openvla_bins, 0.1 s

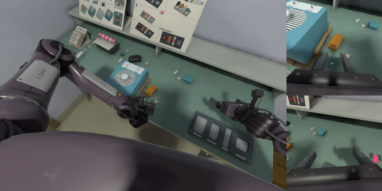R 388 25 589, 7 -33 94, 100 8 -5, 110. L 19 29 723, 19 -33 93, 97 21 -12, 46. Base. Camera 702, 0 -50 -86

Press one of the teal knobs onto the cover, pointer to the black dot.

128 128 128 128 128 128 255 128 134 136 127 124 122 107 128 128 128
